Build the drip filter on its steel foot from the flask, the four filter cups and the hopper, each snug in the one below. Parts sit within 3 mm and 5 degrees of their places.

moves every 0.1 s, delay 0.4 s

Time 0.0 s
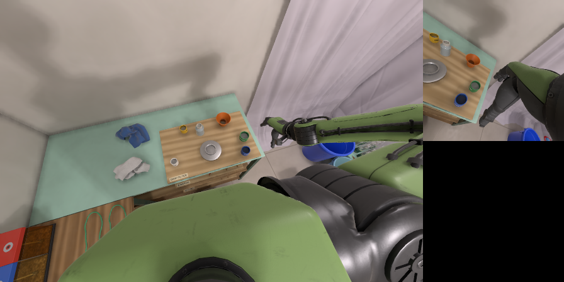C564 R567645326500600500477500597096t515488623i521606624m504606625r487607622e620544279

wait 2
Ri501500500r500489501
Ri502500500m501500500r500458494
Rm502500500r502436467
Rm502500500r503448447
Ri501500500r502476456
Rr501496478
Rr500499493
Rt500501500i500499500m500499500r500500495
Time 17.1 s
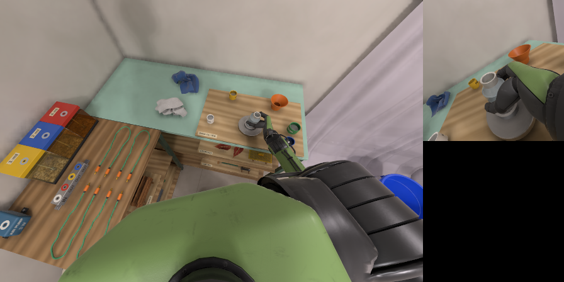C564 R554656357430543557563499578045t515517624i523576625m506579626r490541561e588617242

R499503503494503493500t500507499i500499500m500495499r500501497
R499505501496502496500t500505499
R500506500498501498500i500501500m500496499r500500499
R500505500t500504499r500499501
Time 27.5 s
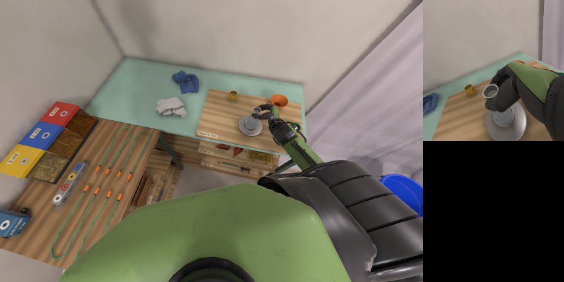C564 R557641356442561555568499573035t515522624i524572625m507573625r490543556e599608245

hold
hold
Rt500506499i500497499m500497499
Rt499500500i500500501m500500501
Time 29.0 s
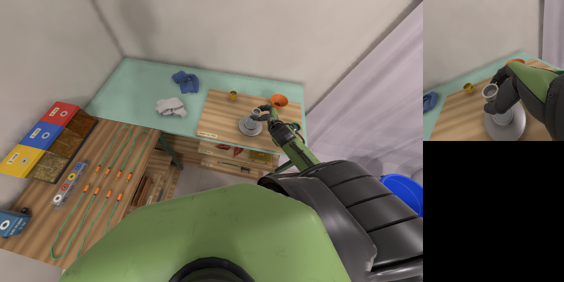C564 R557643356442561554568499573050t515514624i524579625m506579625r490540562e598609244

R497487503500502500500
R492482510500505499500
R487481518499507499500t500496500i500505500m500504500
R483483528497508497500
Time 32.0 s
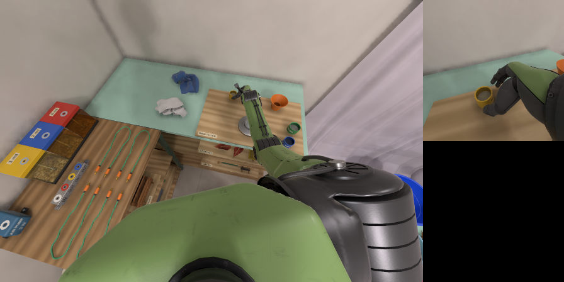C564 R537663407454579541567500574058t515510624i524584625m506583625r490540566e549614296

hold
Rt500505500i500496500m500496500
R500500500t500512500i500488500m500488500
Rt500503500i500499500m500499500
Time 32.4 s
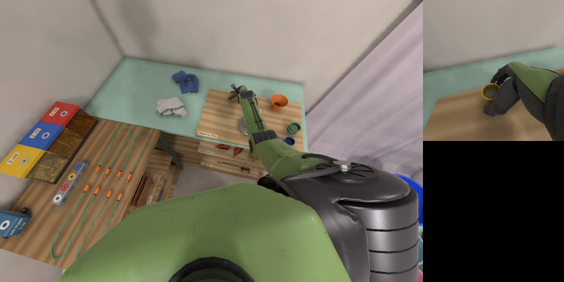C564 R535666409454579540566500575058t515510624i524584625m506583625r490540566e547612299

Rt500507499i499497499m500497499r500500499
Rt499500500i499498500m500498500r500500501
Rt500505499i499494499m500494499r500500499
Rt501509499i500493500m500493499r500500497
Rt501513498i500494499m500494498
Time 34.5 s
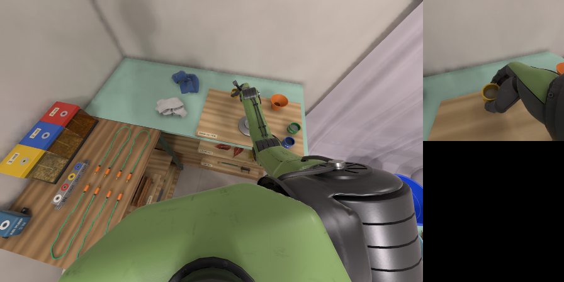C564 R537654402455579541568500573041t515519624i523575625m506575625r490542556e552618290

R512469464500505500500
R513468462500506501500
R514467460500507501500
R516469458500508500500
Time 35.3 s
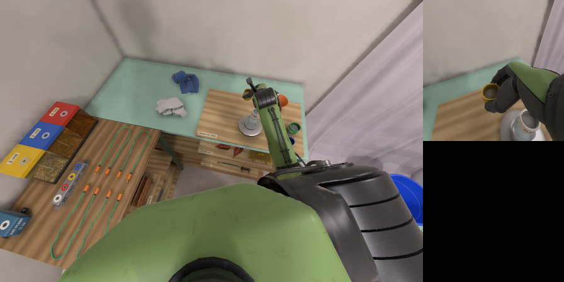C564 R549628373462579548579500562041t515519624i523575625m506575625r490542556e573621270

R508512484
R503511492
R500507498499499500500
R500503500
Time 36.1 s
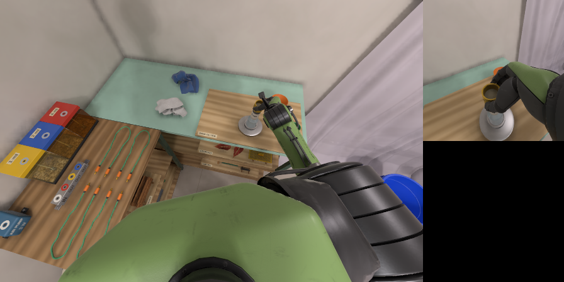C564 R557629356466579551583500555041t515519624i523575625m506575625r490542556e588616257

R500504500
R500505501499499499500
R500506500499499499500
R499505500500498499500
R499506500
R500506500500499500500
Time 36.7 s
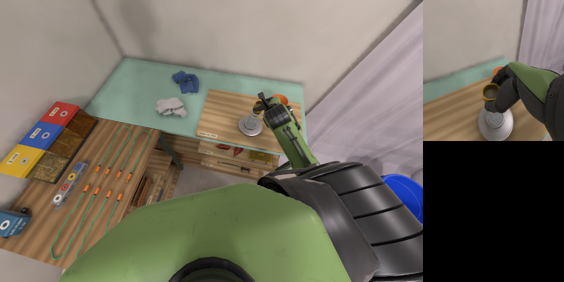C564 R557630356466580550583500556041t515519624i523575625m506575625r490542556e588617257

R500505499
R500503499
hold
hold
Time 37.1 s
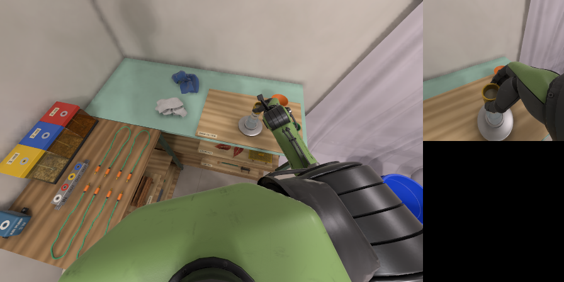C564 R557632356466580549581500558041t515519624i523575625m506575625r490542556e588617255

Rt500510499i500495500m500495499r500501500
Rt500503500i500498500m500498500
Rt500499500i500501500m500501500r500499500
Rt500498500i500502500m500502500r500499500
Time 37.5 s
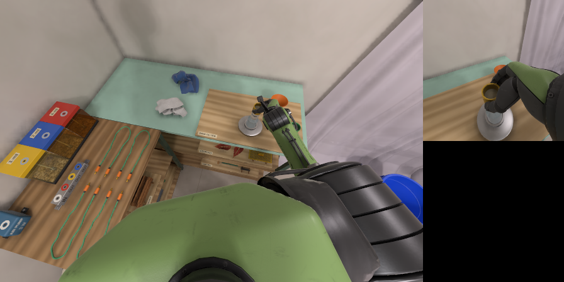C564 R557633356465580549581500558043t516518625i524575626m507575626r490543556e588617255

Rt500497500i500504500m500504500
Rt500496500i500504500m500505500
Rt500495500i500505500m500505500r500499504
Rt499496500r500499507
Rr500499508
Rr500499506
hold
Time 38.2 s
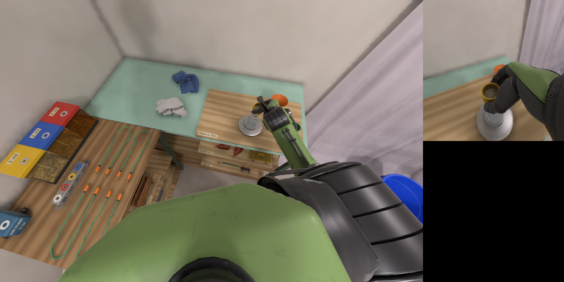C564 R557634356465580548581500558050t516514625i524579625m507580626r490542556e588617255

Rr500500502
hold
hold
R503500495
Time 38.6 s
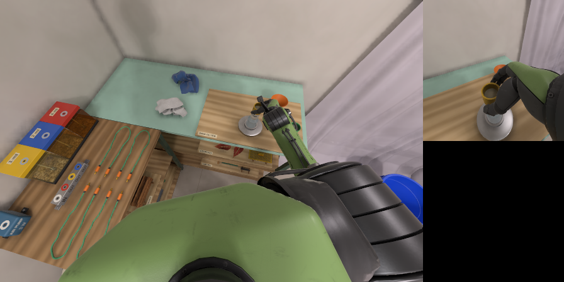C564 R557633356465580548581500558056t515511625i524582625m507582626r490540565e588617255

R506501490501501500500t500496500i500504500m500504500
R508504488503499502500
R508508490506496504500
R506510494507494505500
R505510496506492506500
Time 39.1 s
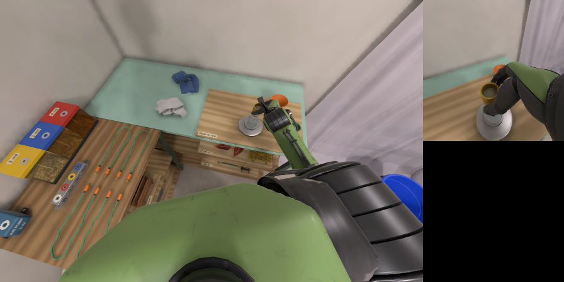C564 R558634354466580549582500558057t515510625i524583626m507583626r490540566e591615253

R505510498506490505500
R505509499506489505500
R506508500505489505500
R506507501504489505500
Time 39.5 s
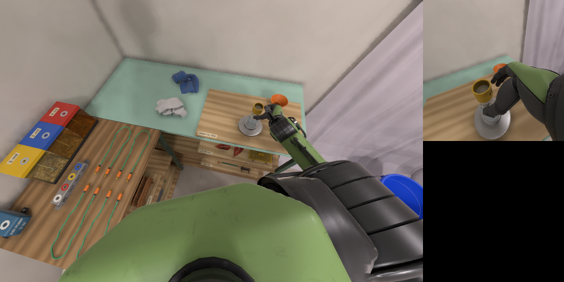C564 R561637351456573552577500564063t515507625i524586625m507586626r490540566e602606246

R507507502504489505500
R508508502504490506500
R510509501504491505500
R512508500503492504500
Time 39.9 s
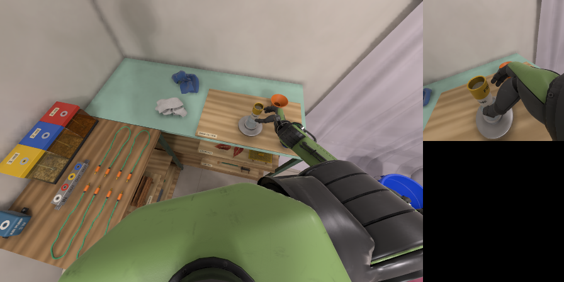C564 R563641351443565549565500576064t515507625i524586625m507586626r490540566e610596245

R514505499502493503500
R513502498500494501500
R509500498500495500500
R505499499500497500500
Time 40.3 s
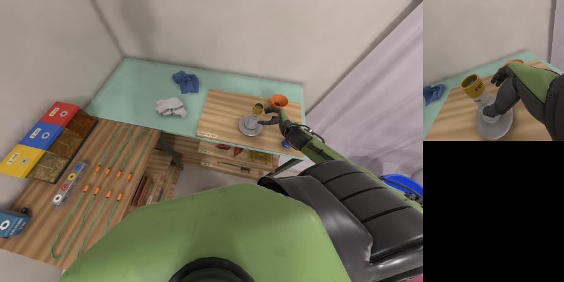C564 R567644351431558544554500584064t515507625i524586625m507586626r490540566e613592246

R501499499500498500500
hold
R500500500
hold
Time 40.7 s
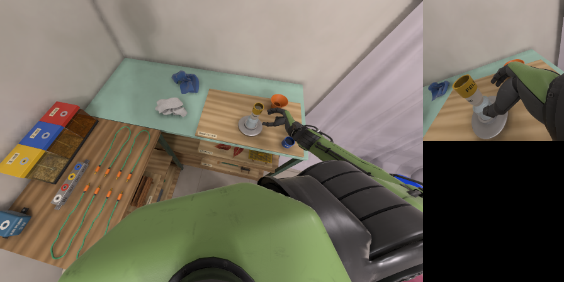C564 R571644350428557539547500588064t515507625i524586625m507586626r490540566e616587247

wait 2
B500500496
B502500484
B504500466
B506500451
R501501500 B507500442
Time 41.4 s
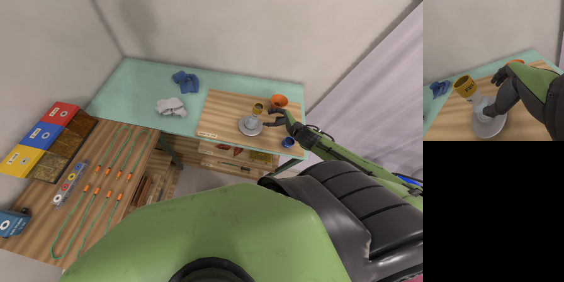C564 R571644350427557538547500588064t515507625i524586625m507586626r490540566e616586247

B508500437
R500500500 B508500435
B507500438
B505500447
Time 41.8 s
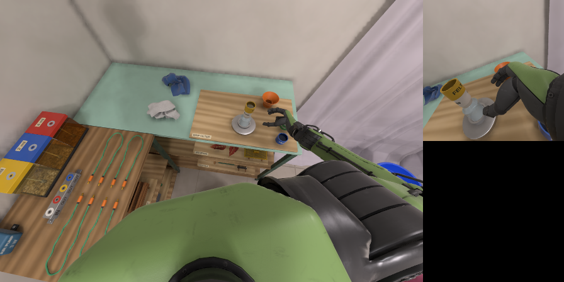C564 R571644350427557538547500588064t515507625i524586625m507586626r490540566e617586245

B504500460
B502500475
hold
R498499501
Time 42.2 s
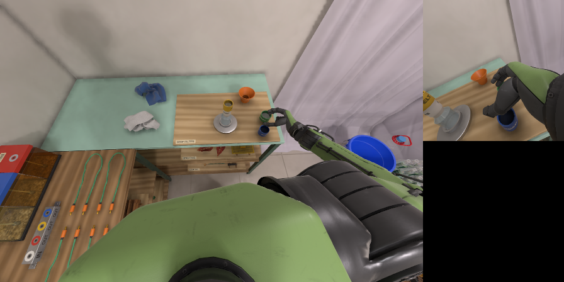C564 R571644350427557538547500588064t515507625i524586625m507586626r490540566e617586246

R498499500
hold
hold
hold
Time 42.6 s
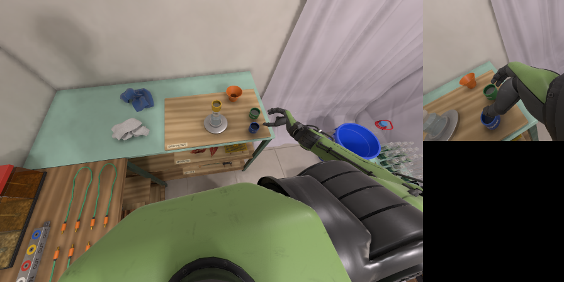C564 R571644350427557538547500588064t515507625i524586625m507586626r490540566e616586247

hold
R498505497500501500500
R497511494500502500500
R496519490500503500500
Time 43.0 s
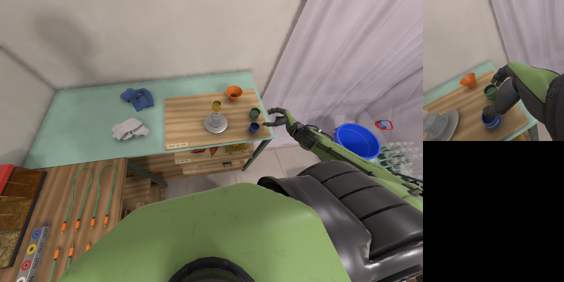C564 R571644350427557538547500588064t515507625i524586625m507586626r490540566e616586247

R495524488500503500500
R494525488500503500500
R494521490500503500500
R496516493
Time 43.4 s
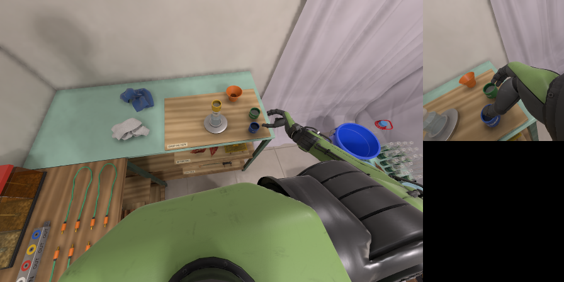C564 R570647348428557540548500588064t515507625i524586625m507586626r490540566e614591244

R498511496500502500500
hold
hold
hold
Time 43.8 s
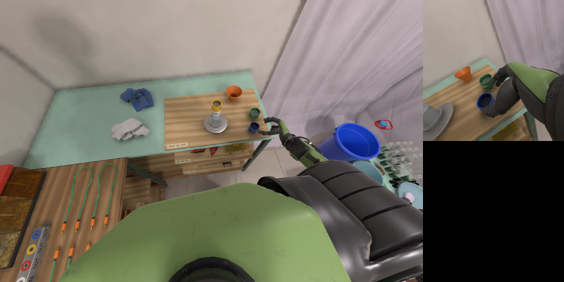C564 R568657344430557543552500585064t515507625i524586625m507586626r490540566e607600238

R495504503500503500500
R491508507500505500500
R487511510500506499500
R485512511500506499500
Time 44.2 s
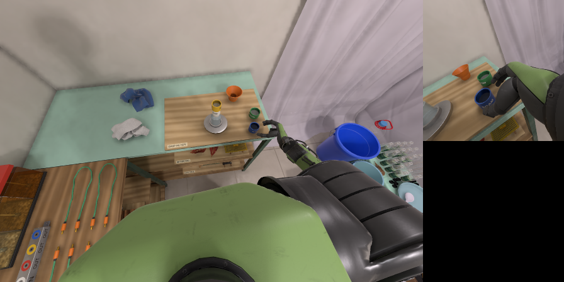C564 R568659343430557544553500585064t515507625i524586625m507586626r490540566e606601238

R486511510500505500500
R491508507500503500500
R496504503
hold
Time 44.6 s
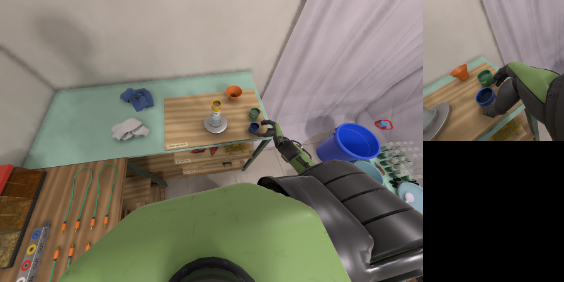C564 R564663347434557549559500581064t515507625i524586625m507586626r490540566e596611237

hold
Rt500504500i500496500m500496500
Rt500512500i500488500m500489500
Rt500505500i500498500m500498500
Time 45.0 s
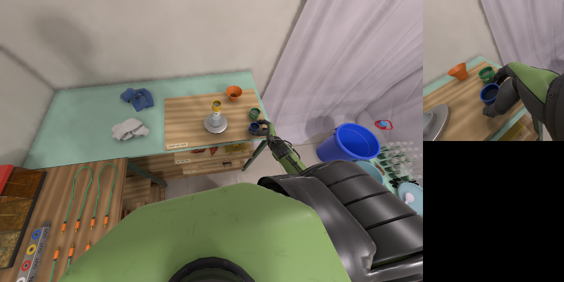C564 R561666349436557551562500578064t515507625i524586625m507586626r490540566e592614238

Rt500501500i500498500m500498500
Rt500501500i500498500m500498500
Rt500506499i499494499m500494499r500500499
Rt501512498i499492499m500492498r500500497
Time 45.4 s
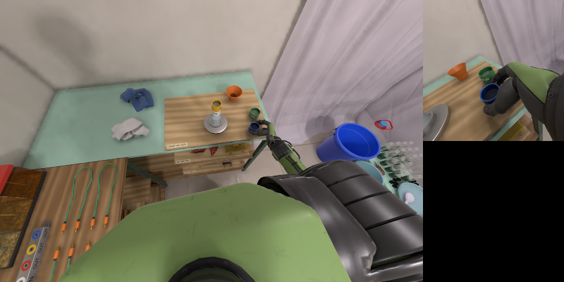C564 R561666349436557551562500578050t515514625i524579626m507579626r490540566e592614238

Rt501513498
Rt501514498i500493499m499493498r500500497
Rm499493499r500500497
R499500500
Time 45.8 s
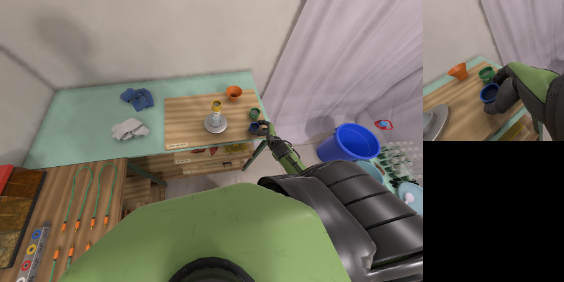C564 R561666349436557551562500578049t515514624i523578625m507578625r490540565e592614238

Rr500500497
hold
R500499500r500501497
R498493500
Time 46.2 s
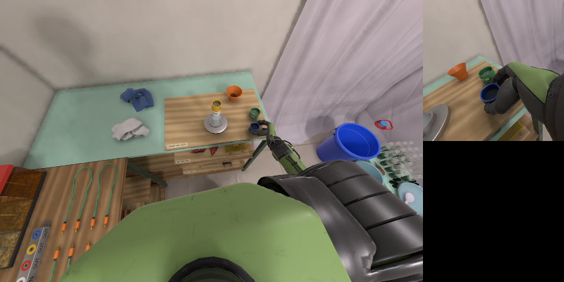C564 R561666349436557551562500578048t515515624i524577625m506577625r490540561e592614238

R494485501
R485474503r500501498
R477465504
R470460505500501500500
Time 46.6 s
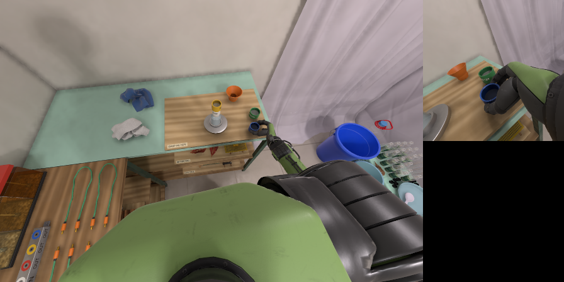C564 R560665349436558551562500578048t515515624i524577625m506577625r490541558e592614238

R465458506500502500500
R464457506500503500500
R464456506500503500500
R464456507500502500500
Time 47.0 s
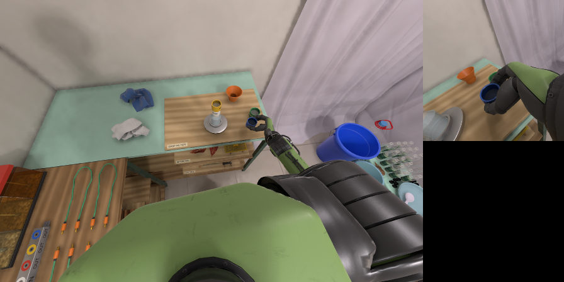C564 R551651351436558551563500578048t515515624i524577625m506577625r490542556e593614238

R464457508500501500500
R464459509
R463462509500498500500
R461471510500495500500
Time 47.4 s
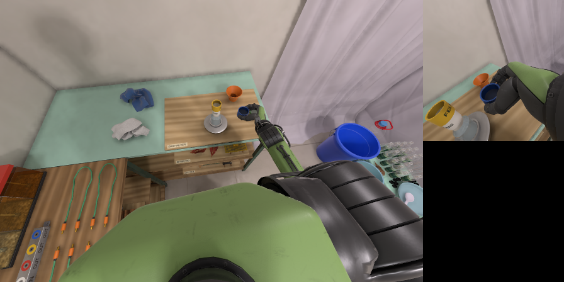C564 R536632354439558554566500575048t515515624i524577625m506577625r490542556e580622243

R460482510500493500500
R464497508500493500500t500513499r500501500
R471507506500494500500
R482512503500496500500
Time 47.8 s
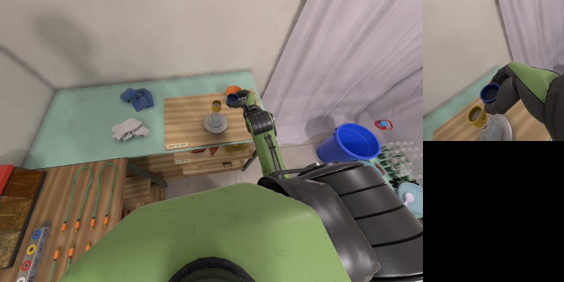C564 R521616357438558553564499577047t515515624i524577625m506577625r490542556e558629254

R492511501
R498507499500499500500
hold
hold
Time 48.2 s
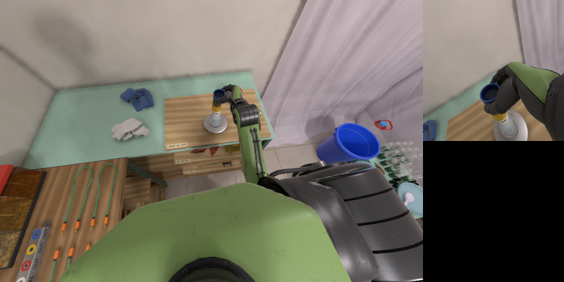C564 R508618360434558547558499582048t515514624i524577625m506577625r490543556e543631256

hold
R500501501
R500503501499500500500
R500505501
R500506500499500499500
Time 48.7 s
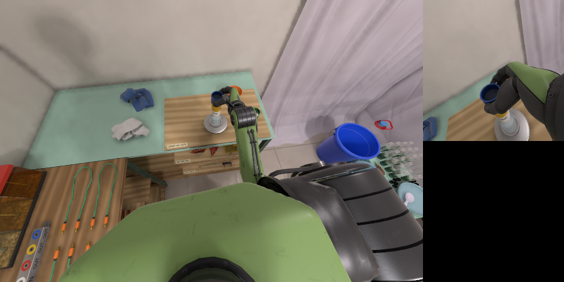C564 R508619360434558547557499582048t514514624i524577625m506577625r490543556e542631255

R500506500
R500505500
R500505499
R500506499
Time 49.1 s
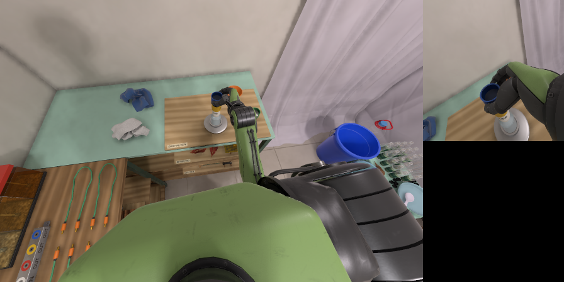C564 R508621360434559546557500582048t514514624i524577625m506577625r490543556e542631255

R500505500
hold
hold
Rt500507499i499497500m500497499
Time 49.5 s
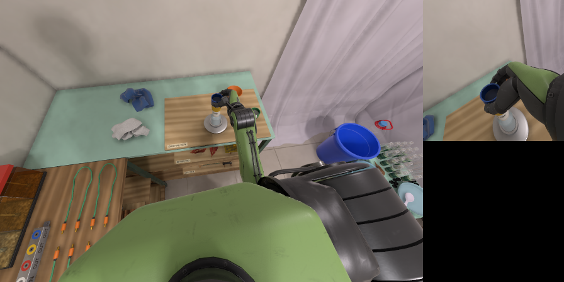C564 R508624360434559546557500582048t514514624i524577625m506577625r490543556e542631254

Rt499500500i499500500m500499500
Rt500498500i500502500m500502500
Rt500497500i500503500m500503500
Rt500497500i501504500m500504500
R499500500500500500500t500495500i500506500m500507500r500499502
Rt500496500r500498506
Rt500498500r500497507
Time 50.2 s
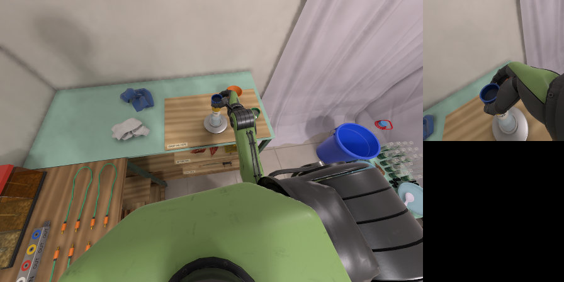C564 R508624360434559546557500582052t515512625i524579625m506579625r490543556e542631254

Rm500501500r500498506
Rr500499505
hold
hold
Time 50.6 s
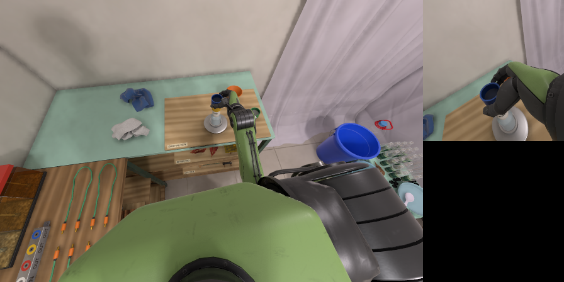C564 R508624360434560546557500582062t515508625i524585625m506585625r490541561e542631254

R506497497500501500500
R515496493500503500500
R527500491500505500500
R538504490500507500500t500496500i500504500m500504500
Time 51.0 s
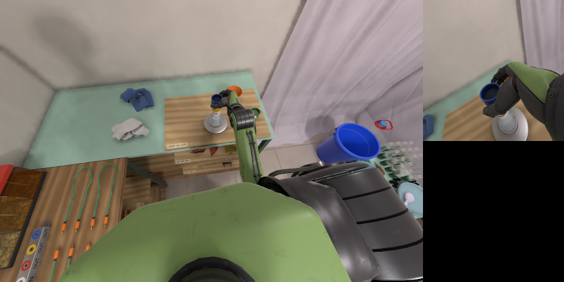C564 R507624360434559546557500582062t515508624i524585625m506585625r490540566e542631253

R547510491500507500500
R551515494500507500500
R552519497500506500500
R551521500501504501500i500501500
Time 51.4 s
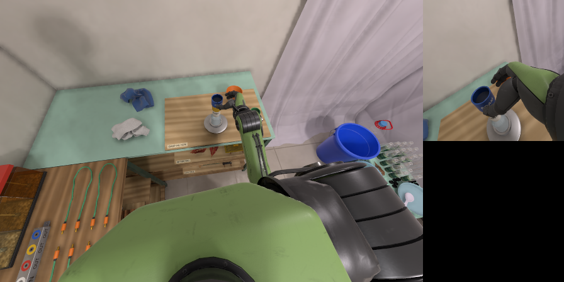C564 R518624357437559550562500578063t515507625i524586625m506586625r490540566e555630250

R550524503
R550526506
R548528509
R544530512500501501500
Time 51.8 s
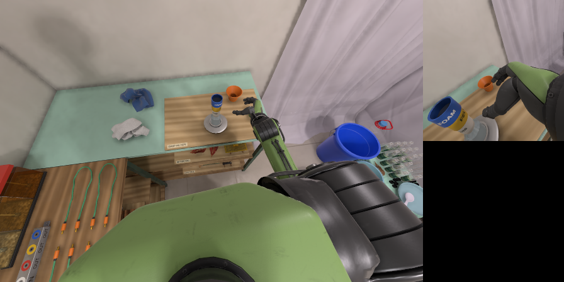C564 R540632355441559555568500573070t515504625i524589625m506589625r490540566e584620245

R539532513501502501500
R533532514501503500500
R522529515500504499500
R511524515500505499500
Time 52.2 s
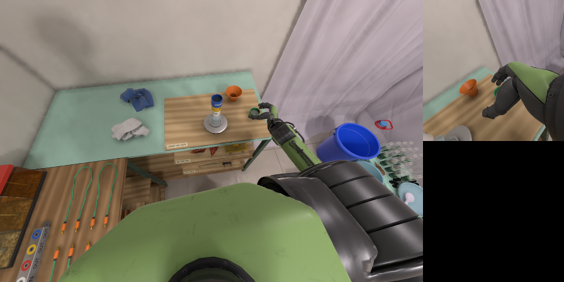C564 R561644359441558556569500573070t515504624i524589625m506589625r490540566e599608246

R503516512
R498510509500502500500
hold
hold
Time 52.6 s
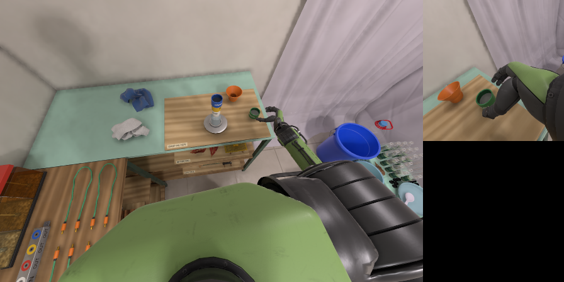C564 R571657365443557559572500569070t515504624i524589625m506589625r490540566e595612249

hold
hold
hold
R499500501
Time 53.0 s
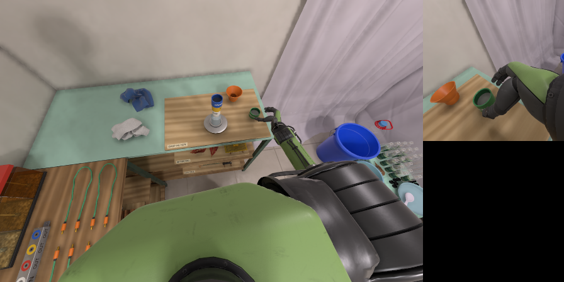C564 R571659367444557560573500568070t515504624i524589625m506589625r490540566e591615251

hold
R499500500
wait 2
R496503504500501500500
R492508508
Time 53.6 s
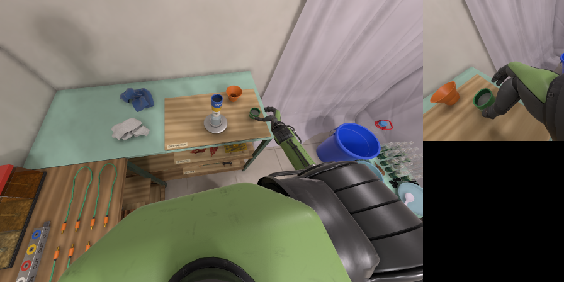C564 R570659367444557560573500568070t515504624i524589625m506589625r490540566e591615251

R489512512500501500500
R488513514
R489510512
R493507508
R497504504
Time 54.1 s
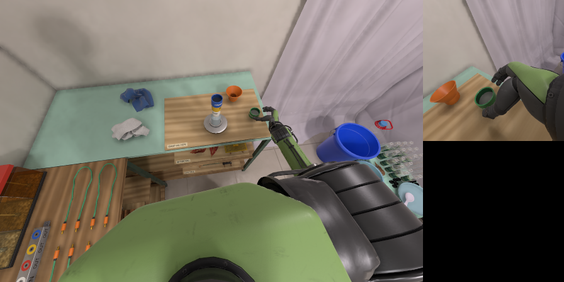C564 R568662370445557561574500567070t515504624i524589625m506589625r490540566e586618253

hold
hold
Rt500504500i500495500m500496500
Rt500512500i500488500m500488500
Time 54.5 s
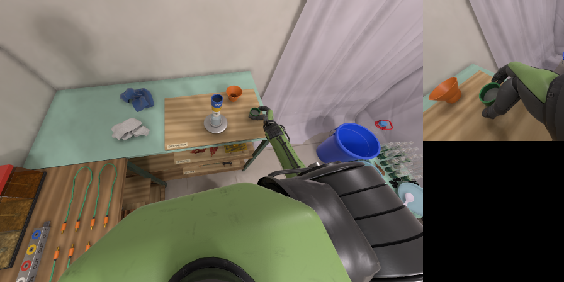C564 R564666374445557561574500567070t515504624i524589625m506589625r490540566e580621257

hold
Rt500503500i500498500m500499500
Rt501507499i500498500m500499499r500501498
Rt501512499i499496500m500497499r500500497
Ri499494500m500495499
